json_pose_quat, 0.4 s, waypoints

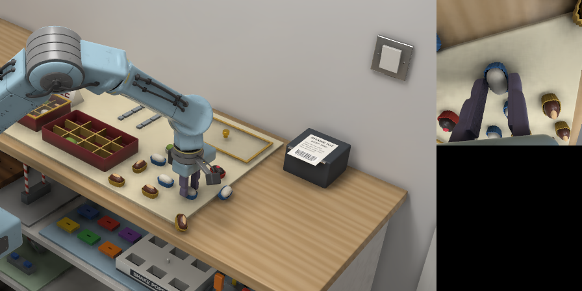R 405 -397 913, 1 0 -100, -100 6 -1, 26. Camera -643 -1139 1850, 71 45 -54, 58 -81 8
{"arm": {"position": [0.405, -0.397, 0.913], "rotation": [0.003, -0.686, 0.728, -0.003], "gripper": 0.026}}

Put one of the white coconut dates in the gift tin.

{"arm": {"position": [0.405, -0.396, 0.931], "gripper": 0.025}}
